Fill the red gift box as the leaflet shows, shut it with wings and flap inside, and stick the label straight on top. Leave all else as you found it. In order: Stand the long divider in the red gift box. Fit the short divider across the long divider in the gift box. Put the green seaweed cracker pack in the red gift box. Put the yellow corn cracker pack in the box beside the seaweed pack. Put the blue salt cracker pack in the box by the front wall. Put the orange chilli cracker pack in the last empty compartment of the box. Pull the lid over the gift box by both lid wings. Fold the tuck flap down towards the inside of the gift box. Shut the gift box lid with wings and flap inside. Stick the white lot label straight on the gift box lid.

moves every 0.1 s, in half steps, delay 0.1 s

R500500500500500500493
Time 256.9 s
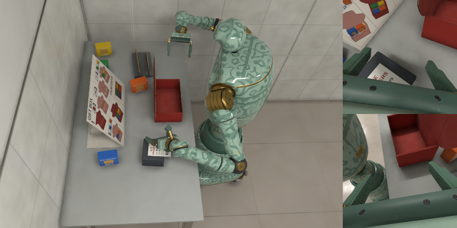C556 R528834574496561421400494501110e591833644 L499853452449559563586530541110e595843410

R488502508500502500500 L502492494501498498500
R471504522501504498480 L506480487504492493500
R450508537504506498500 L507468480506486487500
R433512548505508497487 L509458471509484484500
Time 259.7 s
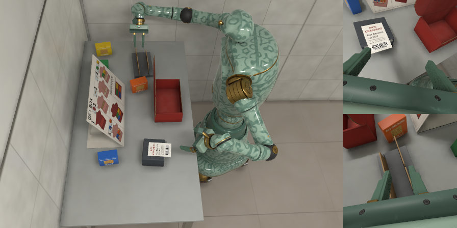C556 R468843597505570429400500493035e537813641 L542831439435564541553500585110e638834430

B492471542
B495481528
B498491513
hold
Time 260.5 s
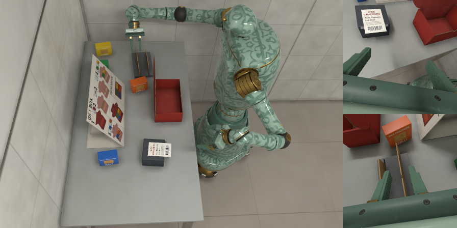C556 R466843592511570430401500484035e531813642 L555831441432564535546500589110e651834441

hold
hold
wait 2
R500500497
hold
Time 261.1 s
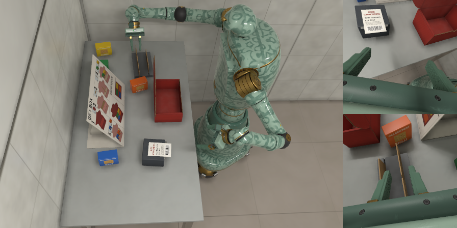C556 R466843592511570430401500484035e531813642 L554831441432564535546500589110e651834441

R501498498
hold
hold
R506518490500498500500
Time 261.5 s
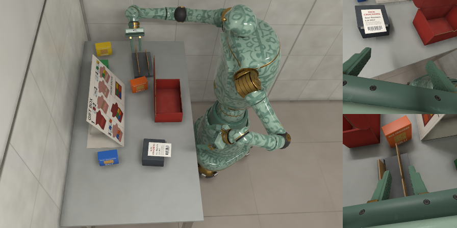C556 R466843591511570430401500484035e531813642 L554831441432564535546500589110e651834441

R510538479
R509544474
R508544475
R507540480
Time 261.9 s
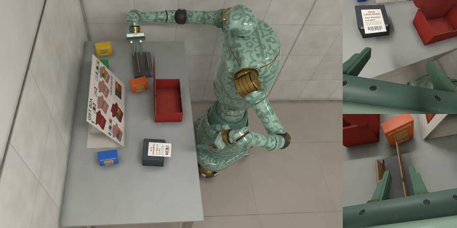C556 R468851587512570430401500483035e532818640 L554831441432564535546500589110e651834441

R506536481
R504532483
R503526484
R502516491
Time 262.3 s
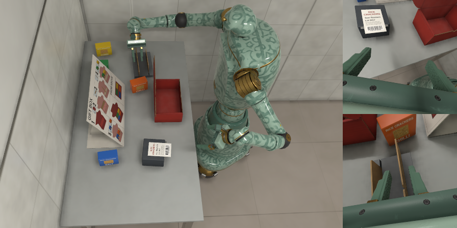C556 R469858582512570430401500483035e533822638 L554831441432564535546500589110e651834441

hold
hold
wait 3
R502498501
hold
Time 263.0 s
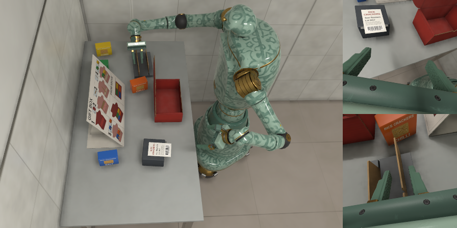C556 R469860582512570430401500483035e533822638 L554831441432564535546500589110e651834441

R500498500
R500498500
hold
R502498501502500501465
hold
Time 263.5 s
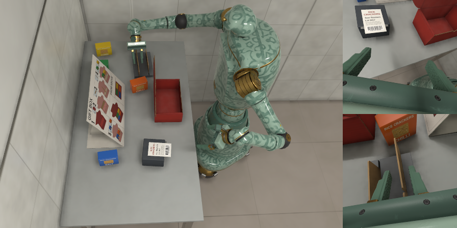C556 R469860582512571430401500483025e533822638 L554831441432564535546500589110e651834441

R500500500
hold
hold
hold
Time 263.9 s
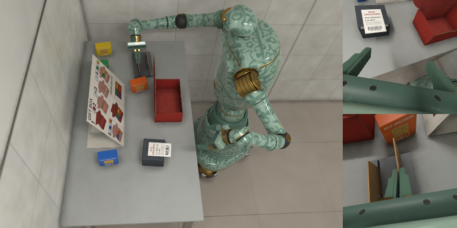C556 R469860582511571430401499483003e533822638 L554831441432564535546500589110e651834441

R501476498
R503450500
R505430504
R509418508498500499500
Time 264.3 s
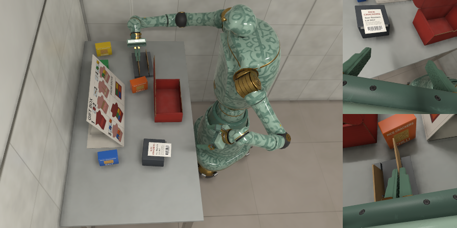C556 R469850582511571431401499483003e533819641 L554831441432564535546500589110e651834441

R512408513e500472521
R515402516497500497500
R518400518497502497500
R521400515
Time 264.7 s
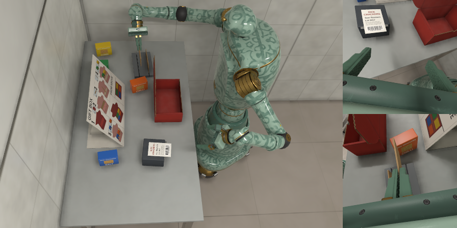C556 R472829586511570430401500485003e533812646 L554831441432564535546500589110e651834441

R525400511
R531402503498500499500
R544410485
R554420470
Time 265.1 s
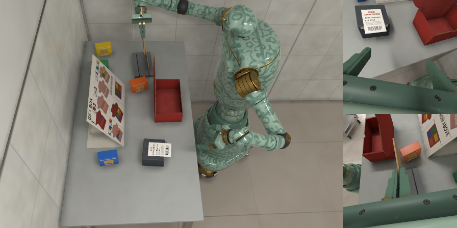C556 R480808586511570429401501485003e534803651 L554831441432564535546500589110e651834441

R563442451e498506496
R569460438498498499500
R570478431500496500500
R571492426
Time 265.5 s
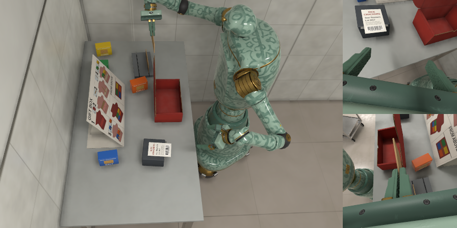C556 R495799574511570430401500484003e533806649 L554831441432564535546500589110e651834440

R571496424
R571500424501496498500
R571500424e483524452
R569504422
